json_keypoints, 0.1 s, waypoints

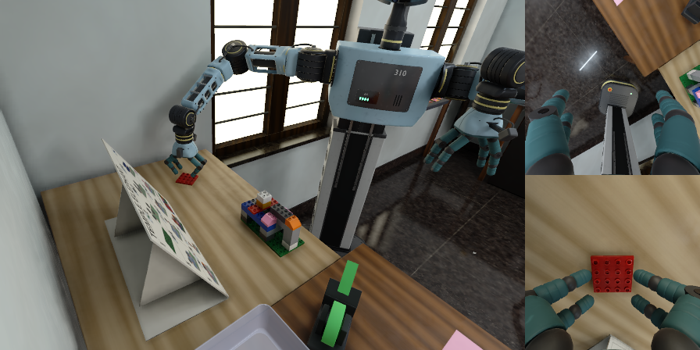R 247 -622 29, 0 0 -100, 1 100 0, 48, tips 19 -32 116, 19 32 116, -19 32 115, -19 -32 116. L 431 150 312, -1 0 -100, 19 -98 0, 112, tips 19 66 131, 19 -66 131, -19 -66 131, -19 66 131. Base. Camera 1117 -221 624, -84 -12 -53, -18 98 8
{"right": {"points": [247.1, -622.0, 148.6, 246.9, -655.8, 28.6, 247.3, -587.7, 28.7], "thumb": [19.0, -32.1, 115.8], "index": [18.6, 32.1, 115.8], "middle": [-18.6, 31.9, 115.5], "ring": [-18.6, -32.0, 115.6]}, "left": {"points": [431.6, 149.7, 432.1, 443.5, 85.2, 311.9, 418.4, 214.5, 312.3], "thumb": [18.5, 66.1, 131.0], "index": [18.6, -66.1, 131.0], "middle": [-18.6, -66.1, 131.0], "ring": [-18.6, 66.1, 131.0]}, "base": [0.0, 0.0, 0.000]}

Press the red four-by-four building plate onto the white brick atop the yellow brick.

{"right": {"points": [246.9, -622.7, 127.6, 246.8, -656.6, 7.6, 247.3, -588.8, 7.6], "thumb": [19.0, -32.4, 116.0], "index": [18.6, 32.4, 116.2], "middle": [-18.6, 32.5, 116.6], "ring": [-18.6, -32.1, 115.9]}, "left": {"points": [431.7, 150.2, 432.0, 443.6, 85.6, 311.9, 418.5, 214.9, 312.1]}, "base": [0.4, -0.4, 0.000]}
